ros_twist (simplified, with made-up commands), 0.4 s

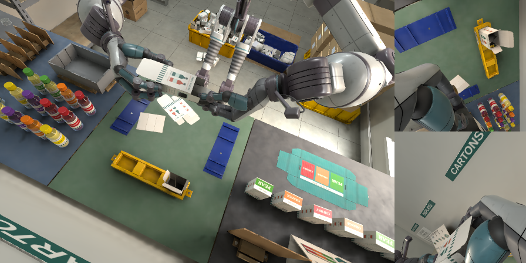R 765 -35 334, -18 98 -9, 98 18 -2, 70, tips 21 13 153, 30 103 155, 6 103 154. L 752 93 299, 21 -98 -6, 1 -6 100, 0, tips 22 -48 153, 30 -64 155, 6 -64 154. Base. Camera 1068 157 711, -46 -9 -88, -41 91 12

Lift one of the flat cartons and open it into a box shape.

right_twist: {linear: {x: -0.002, y: -0.001, z: 0.000}, angular: {x: 0.00, y: 0.00, z: 0.00}}
right_gripper: {position: 0.068}
right_thumb: {thumb_x: 0.000, thumb_y: 0.008, thumb_z: 0.000}
right_index: {index_x: 0.000, index_y: -0.006, index_z: -0.002}
right_middle: {middle_x: 0.000, middle_y: -0.006, middle_z: 0.000}
left_twist: {linear: {x: 0.000, y: 0.000, z: 0.000}, angular: {x: 0.00, y: 0.00, z: 0.00}}
left_gripper: {position: 0.000}
left_thumb: {thumb_x: 0.000, thumb_y: 0.000, thumb_z: 0.000}
left_index: {index_x: 0.000, index_y: 0.000, index_z: 0.000}
left_middle: {middle_x: 0.000, middle_y: 0.000, middle_z: 0.000}
cmd_vel: {linear: {x: 0.000, y: 0.000}, angular: {z: 0.000}}
